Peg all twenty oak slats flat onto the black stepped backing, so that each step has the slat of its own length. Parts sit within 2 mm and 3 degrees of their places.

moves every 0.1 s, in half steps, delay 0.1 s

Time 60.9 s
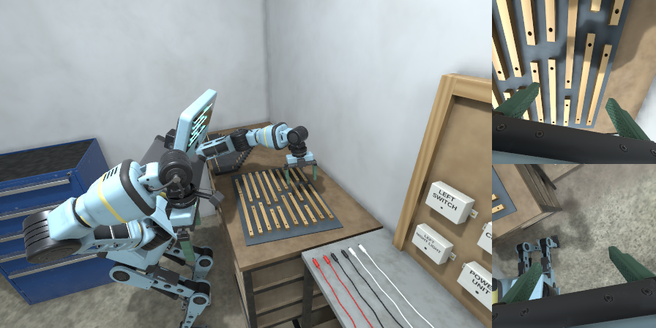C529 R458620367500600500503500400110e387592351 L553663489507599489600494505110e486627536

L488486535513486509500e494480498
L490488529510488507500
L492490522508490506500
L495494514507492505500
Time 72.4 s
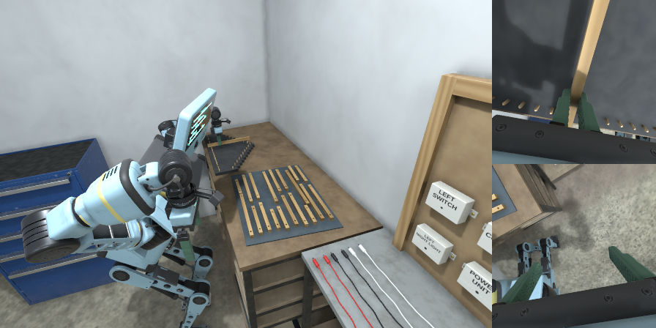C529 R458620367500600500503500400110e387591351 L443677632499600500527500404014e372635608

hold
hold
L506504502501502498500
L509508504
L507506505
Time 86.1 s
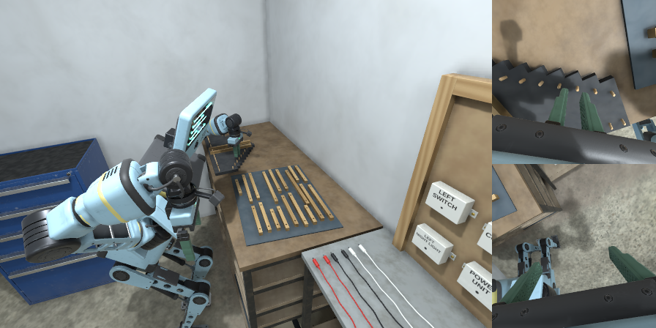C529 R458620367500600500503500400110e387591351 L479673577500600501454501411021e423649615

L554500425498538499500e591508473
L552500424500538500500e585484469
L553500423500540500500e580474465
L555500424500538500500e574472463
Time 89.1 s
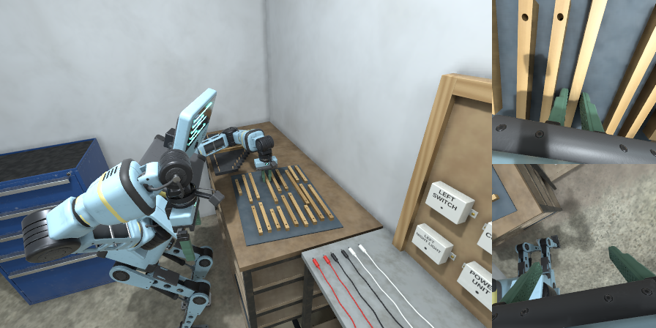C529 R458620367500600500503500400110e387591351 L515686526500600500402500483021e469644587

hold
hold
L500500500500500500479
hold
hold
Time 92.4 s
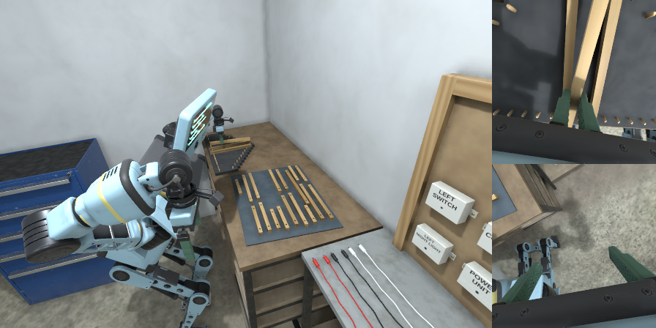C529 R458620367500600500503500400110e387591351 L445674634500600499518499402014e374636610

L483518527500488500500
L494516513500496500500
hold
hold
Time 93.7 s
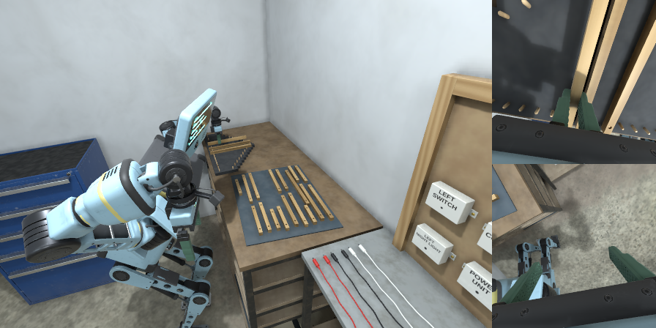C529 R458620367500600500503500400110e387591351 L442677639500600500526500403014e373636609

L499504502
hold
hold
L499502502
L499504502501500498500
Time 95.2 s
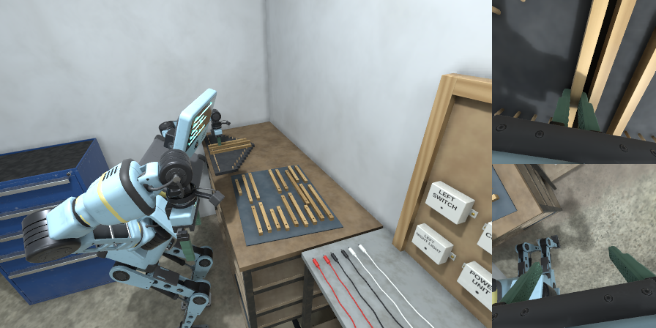C529 R458620367500600500503500400110e387591351 L442683640501600501526501403014e372636609

L500506500
hold
hold
L500504500499500502510
L500504500499500502507
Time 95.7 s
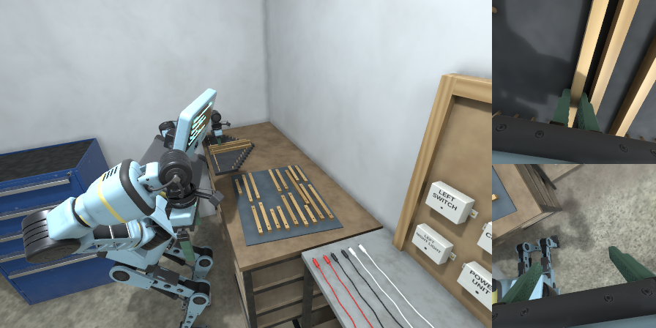C529 R458620367500600500503500400110e387591351 L442684640501600501526501403014e372636609

hold
hold
L500488500
L501458498
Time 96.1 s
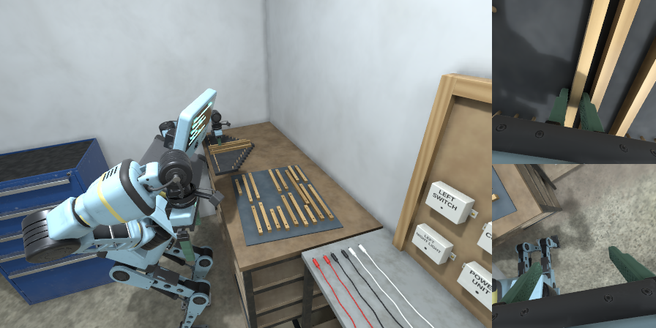C529 R458620367500600500503500400110e387591351 L442683640500600500526500403021e372636609

L505444489501504498500
L512454469500512500500
L520472443500522500500e503486499
L528490420500532500500e503488499
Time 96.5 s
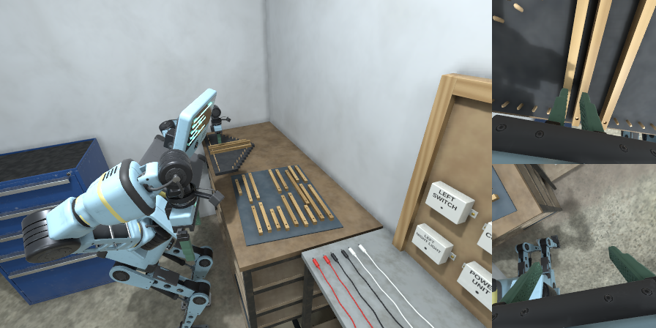C529 R458620367500600500503500400110e387591351 L444674635500600500520500402021e373635609

L533498406500538500500
L537500401500540500500
L538500402500538500500
L538502402499538502500
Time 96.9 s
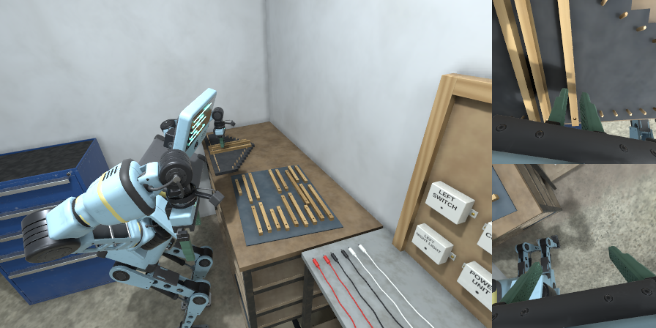C529 R458620367500600500503500400110e387591351 L451673615501600501492501400021e375634610

L541502402499540502500
L546500405498540499500e572530523
L550500410498538499500
L556500412500538500500
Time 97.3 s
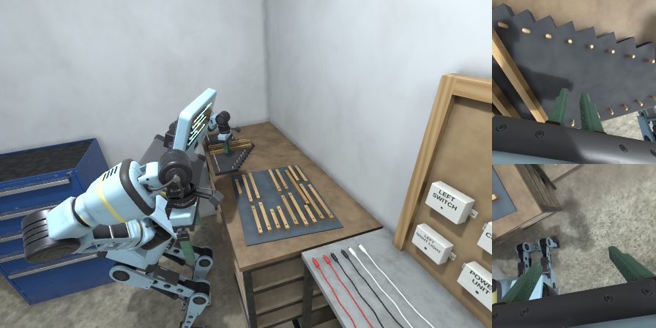C529 R458620367500600500503500400110e387591351 L461673595501600501463501407021e387637614

L557500413500540500500
L557500413500540500500
L554500411499540502500
L549500408499538502500e623536480
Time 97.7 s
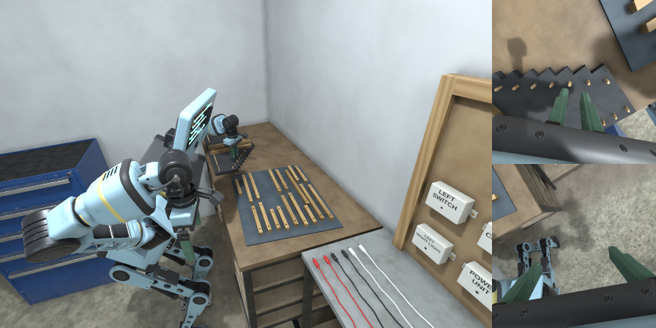C529 R458620367500600500503500400110e387591351 L475673573500600501435500424021e418648616

L543500406498538499500e614520469
L537500401498540499500e602500466
L529502398500540500500e591480463
L522500398500538500500e584470459
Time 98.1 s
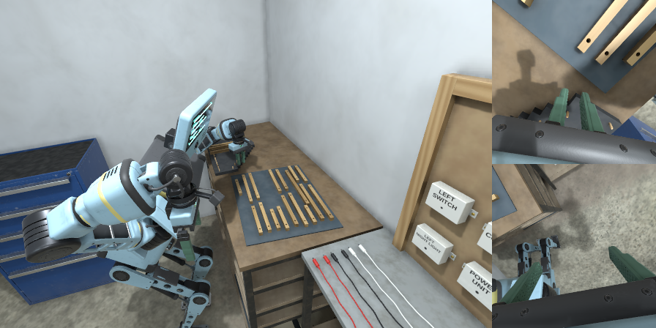C529 R458620367500600500503500400110e387591351 L482674555500600500418500443021e436651611

L517500398500538500500e577460456
L513500397500540500500e573454451
L509506406498536499500e560454452
L506518421498530499500e550476456
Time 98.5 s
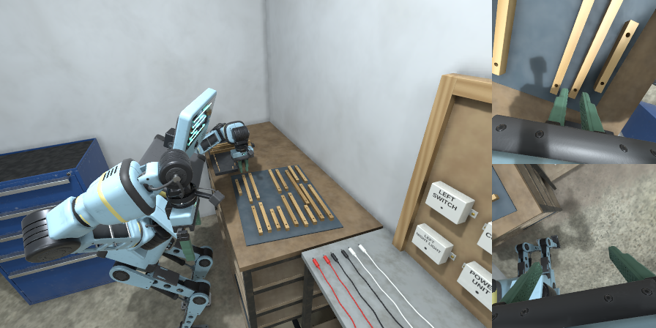C529 R458620367500600500503500400110e387591351 L486674532500600501405500470021e454642601

L504528445497520501500e535494466
L502538470499512502500e521510480
L502532487e510516492
L501516496
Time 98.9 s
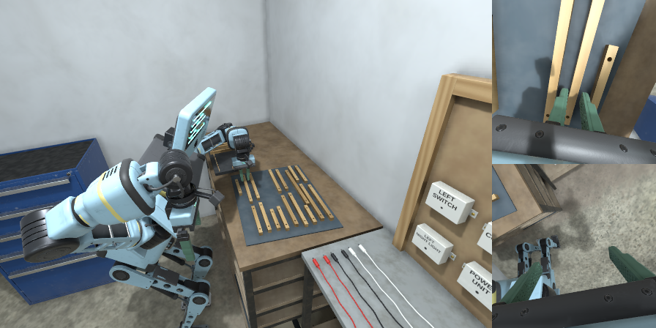C529 R458620367500600500503500400110e387591350 L487681522500600501401500483021e463641593

L500502500498500499500
hold
hold
L500500500
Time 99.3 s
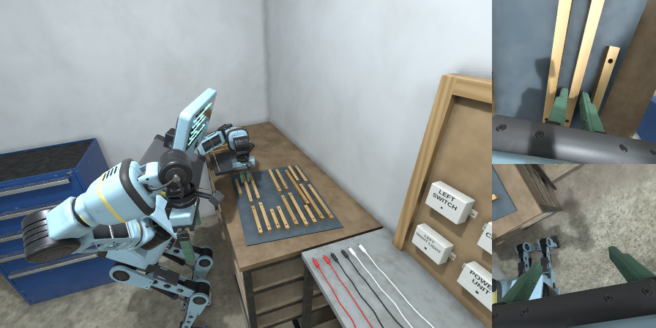C529 R458620367500600500503500400110e387591351 L487681522500600500401500483021e463641593

L500502500
L498508499
L498516499
L501526498
L500530500
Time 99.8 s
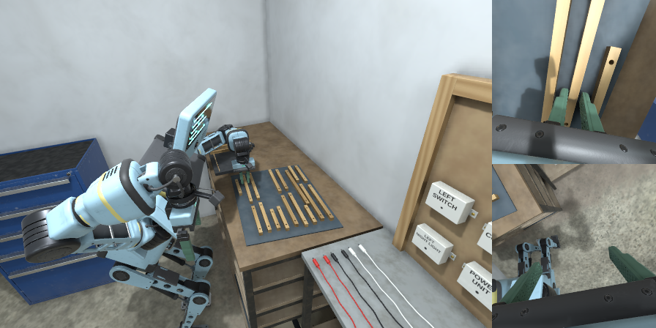C529 R458620367500600500503500400110e387591351 L487684522500600500401500483021e463642593

L500520500
hold
hold
hold
L500500500500500500479
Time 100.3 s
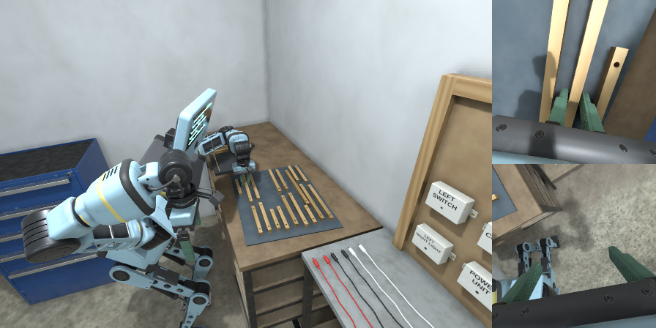C529 R458620367500600500503500400110e387591351 L487687522500600500401500483021e463644594

hold
hold
hold
L500484500
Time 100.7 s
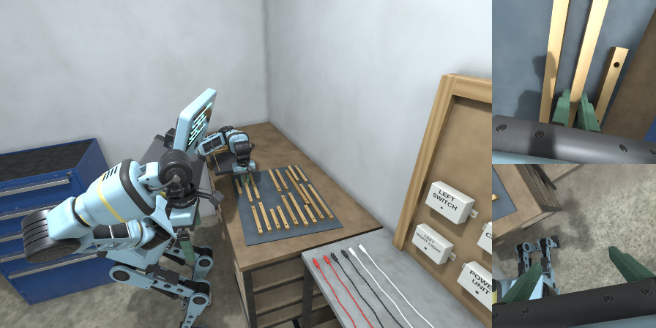C529 R458620367500600500503500400110e387591351 L487687522500600500401500483014e463644594

L500458500
L499440509500496500500
L499438523500488500500
L497454544500476500500
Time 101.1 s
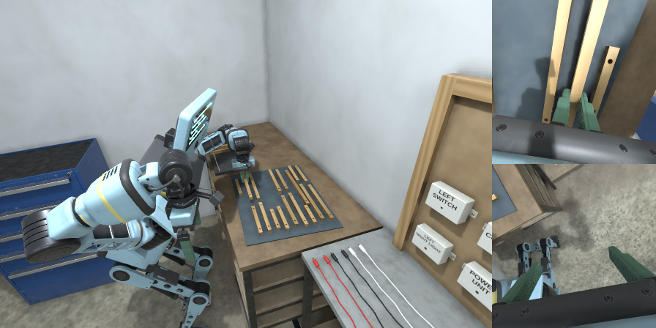C529 R458620367500600500503500400110e387591351 L487679522500600500402500482014e463641593

L496480563500468500500e453490540
L496496573500462500500e441500547
L495500574500460500500e438506544
L492500575500462500500e437510542
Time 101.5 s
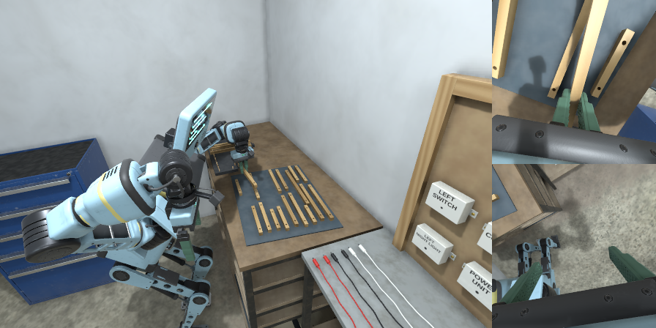C529 R458620367500600500503500400110e387591351 L486674534500600500408500461014e453639601

L492500575500462500500e436508536
L488500574500460500500
L484500572500460500500
L482500572500462500500
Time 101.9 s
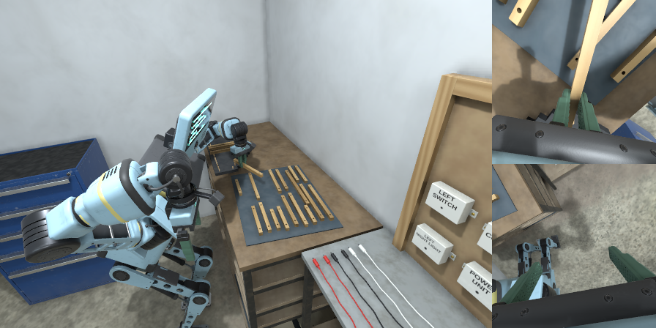C529 R458620367500600500503500400110e387591351 L484674551500600500424500435014e439641609

L477500572502462501500
L473500571502460501500
L469498569500460500500
L466498567500462500500
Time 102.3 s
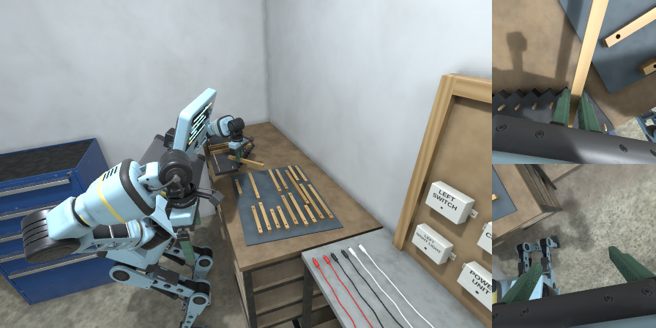C529 R458620367500600500503500400110e387591351 L479674566500600500446500416014e424643614

L463500564500462500500
L460500562500462500500
L455500561500460500500
L452500559502460501500
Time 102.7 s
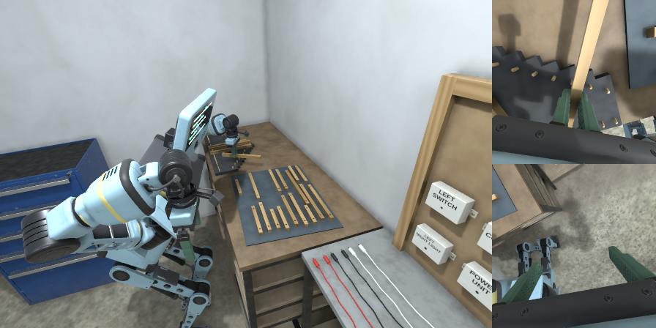C529 R458620367500600500503500400110e387591351 L469673582500600499476499403014e404646617

L451500556502462501500e433516498
L453500555500462500500
L453500557500462500500
L458502554500464500500e436496487
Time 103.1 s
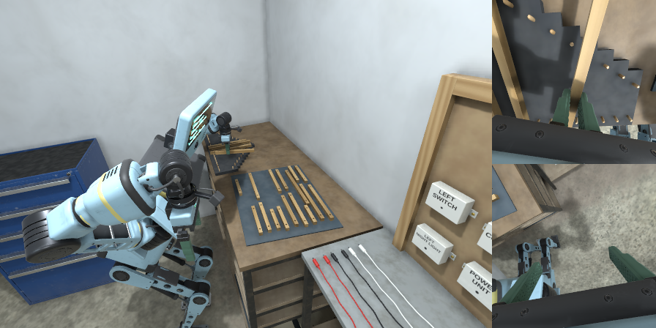C529 R458620367500600500503500400110e387592351 L460674593500600500502500400014e393648616

L467508548500470500500e446488487
L479514534502480501500e461488490
L489518519502488501500e471486492
L494514508
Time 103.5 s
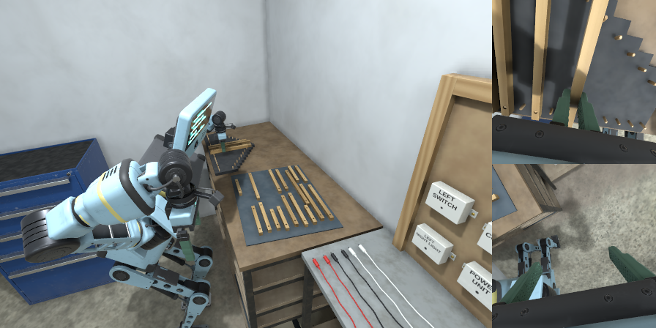C529 R458620367500600500503500400110e387591351 L453675603500600500524500403014e381647613

hold
L500502500501500498500
hold
hold
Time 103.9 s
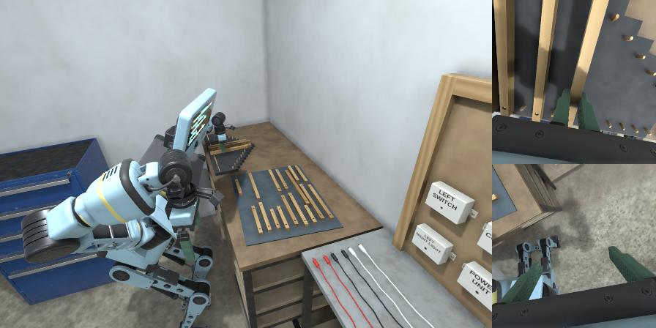C529 R458620367500600500503500400110e387591351 L452677604500600500526501404014e379645612

L501502498
L503506499e498492499
hold
hold
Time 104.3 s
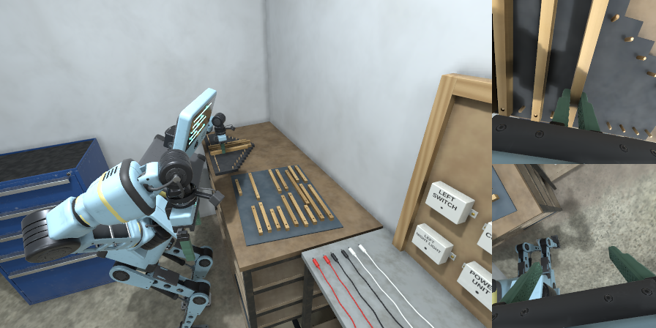C529 R458620367500600500503500400110e387591351 L452678604500600501526501404014e379645612

hold
L499504497
L499510497e492488497
L500514500e495486497
L500516500e492492497
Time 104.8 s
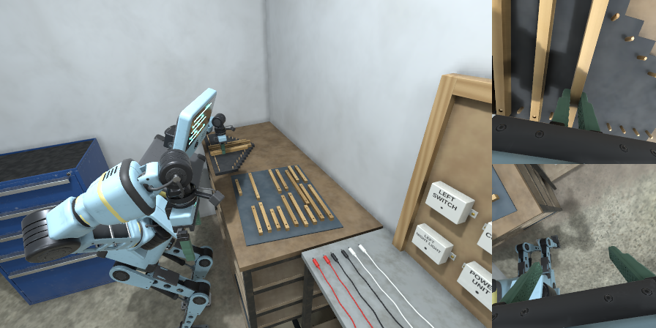C529 R458620367500600500503500400110e387591351 L452679604500600501526501404014e378643612

L500520500498500499500e491492496
L499526497e491494496
L501518498e498502499
L501506498e500502500
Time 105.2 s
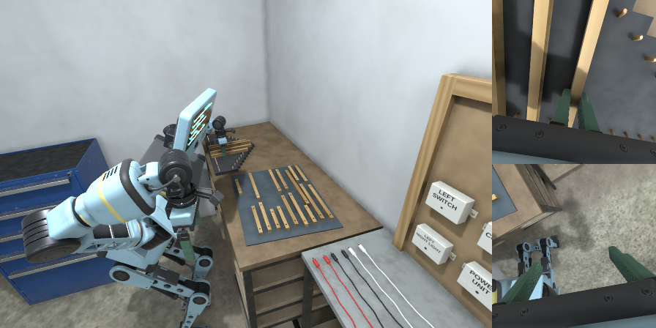C529 R458620367500600500503500400110e387591351 L452684604500600500526500403014e376642611

hold
hold
L501502498500500500510
L501502498500500500507
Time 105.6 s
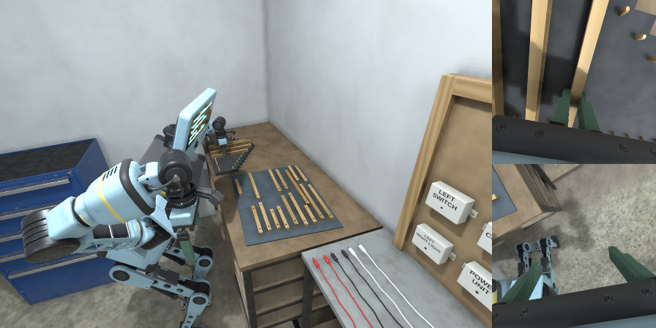C529 R458620367500600500503500400110e387591351 L452684604500600500526500403016e376642611

L501498498
L500472500
L501446498500498500500
L513448485500492500500e525478505
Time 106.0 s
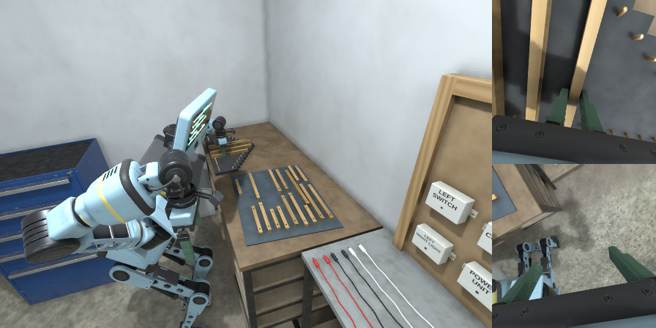C529 R458620367500600500503500400110e387591351 L452682604500600500526500403021e377642611

L529464464500484500500e538472509
L549484444500474500500
L560496430500466500500
L565500423500462500500
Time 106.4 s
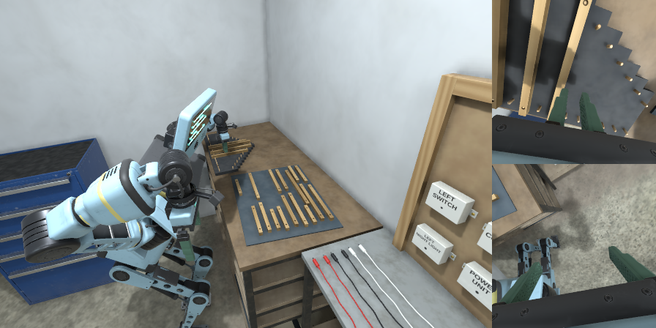C529 R458620367500600500503500400110e387591351 L460673595500600500540500409021e391640615

L566500422500460500500
L566500422500460500500
L566500422498462499500
L566500422498462499500e621528479
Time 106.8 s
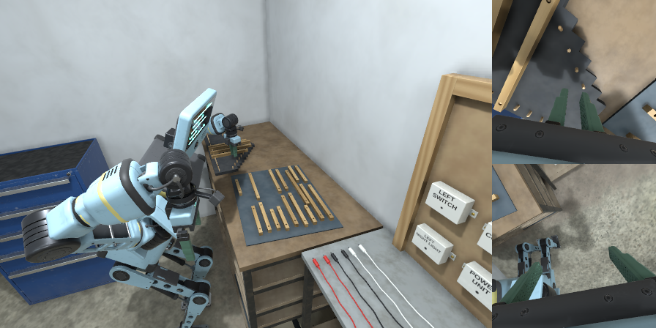C529 R458620367500600500503500400110e387591351 L472673580499600501562501422021e411646617

L566500422500462500500e614514472
L566500422501462498500e604494465
L567500420499460497500e591480463
L566498422498460499500e584470459
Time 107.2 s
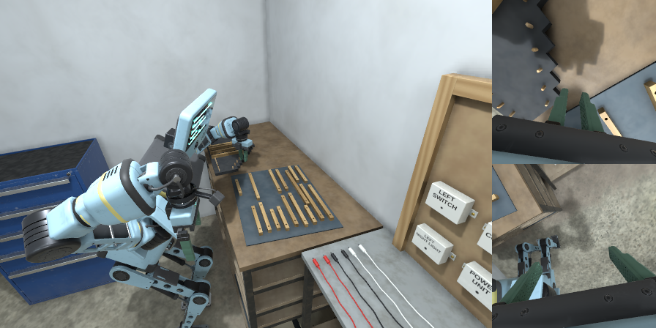C529 R458620367500600500503500400110e387591351 L487674563499600501582501442021e436649611

L565500423498462499500e578462454
L566500422500462500500e573456451
L566500422498462499500e569462446
L566500422499462497500
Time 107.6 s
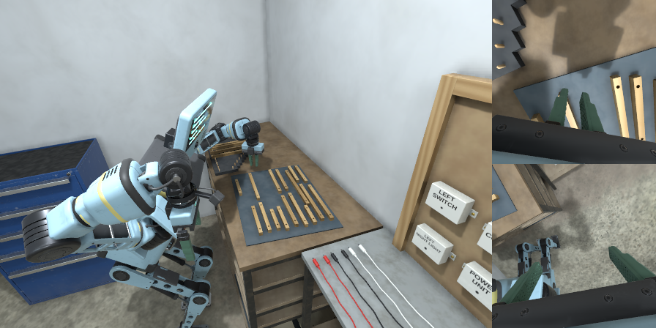C529 R458620367500600500503500400110e387591351 L502673546499600500595501469021e454641601

L566500422499462497500e567478435
Re499502502 L566502422498462499500e560472430
L563502422498464499500e556476427
L555512434498468499500
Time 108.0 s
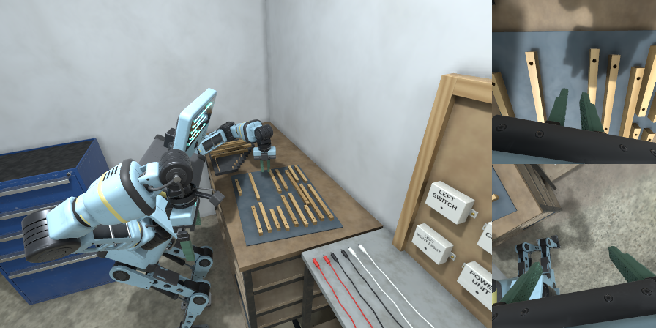C529 R458620367500600500503500400110e387591351 L516674529500600500600500497021e468636587

L545524449498474499500
L529534469498484499500
L513536485500492500500
L503524495
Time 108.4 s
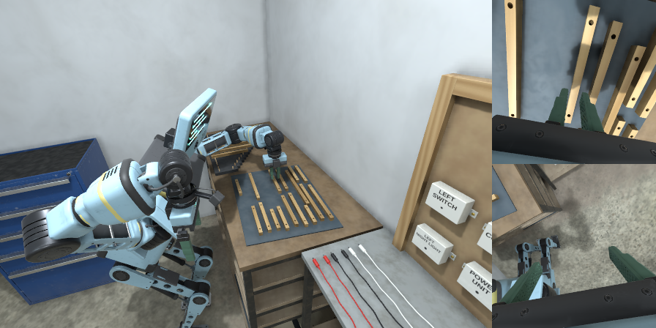C529 R458620367500600500503500400110e387591351 L526678518500600500599500516021e477636575

L501510498
hold
hold
hold
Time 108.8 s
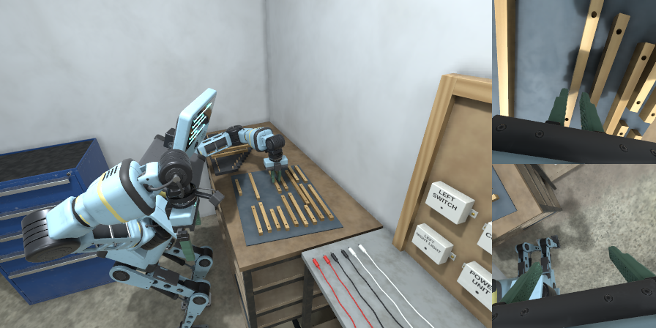C529 R458620367500600500503500400110e387591351 L527681517500600500599500517021e477637575

hold
L499504504
L497508508
L498516506
L501520503499500497500
L500524500
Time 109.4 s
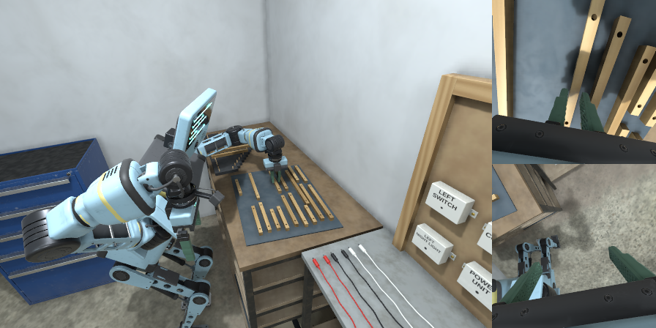C529 R458620367500600500503500400110e387591351 L526683518500600500599500517021e477638576

L500522500
L500514500
hold
hold
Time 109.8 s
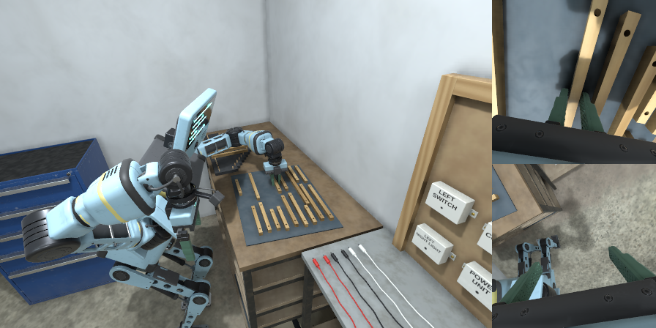C529 R458620367500600500503500400110e387591351 L526687518501600500599499517021e476641577

L500500500
L500500500500500500479
hold
hold
hold
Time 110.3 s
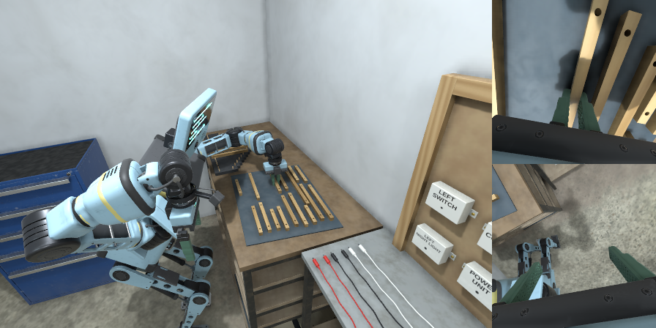C529 R458620367500600500503500400110e387591351 L526687518501600500599499517014e476641577

L500496500
L500472500
L498444503500502500500
L488434518500506500500e489464512
L474442541502512501500
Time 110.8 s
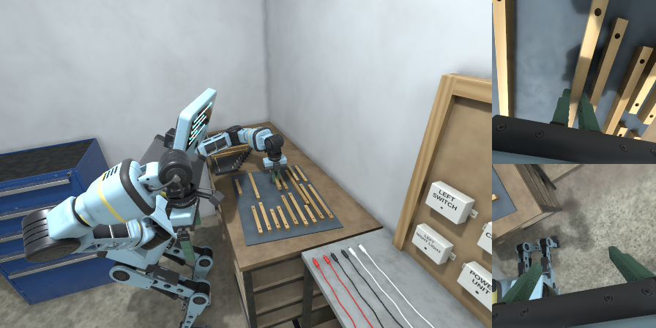C529 R458620367500600500503500400110e387591351 L526679519501600500599499516014e476638576

L459466566501520503500
L448488586499524502500
L444500592500526500500
L444500592502528501500
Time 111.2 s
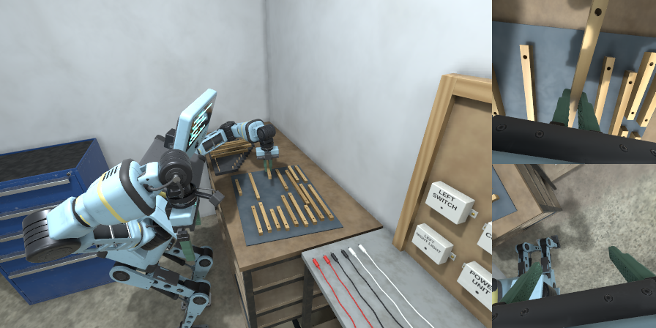C529 R458620367500600500503500400110e387592351 L515673536501600500600499498014e464636592

L444500592502528501500e425508567
L442502594501528503500e417506564
L442500594499526502500
L442500594500526500500
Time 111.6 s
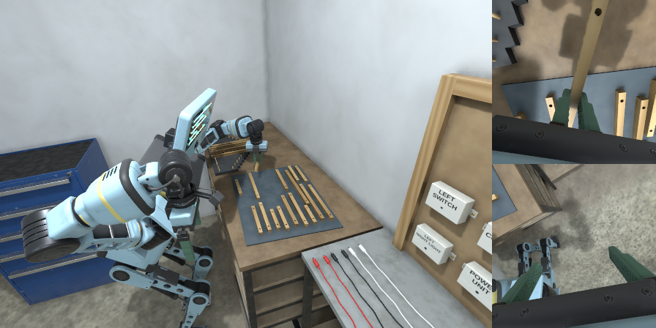C529 R458620367500600500503500400110e387591351 L502673557500600500597500478014e446639606

L444500592502528501500
L444500592502528501500
L444500592502526501500
L444500592502526501500
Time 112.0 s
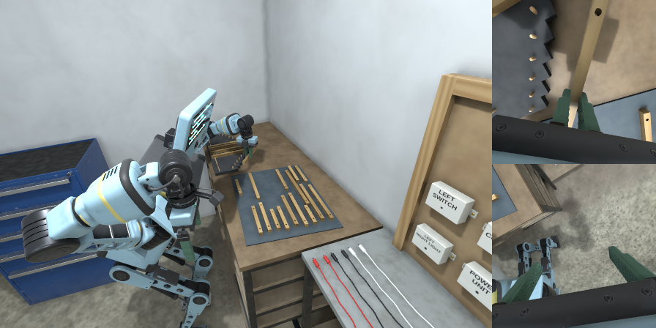C529 R458620367500600500503500400110e387591351 L491673574501600500592499460014e431642612

L444500592502528501500
L444498592500528500500
L444500592500526500500
L444500592502526501500
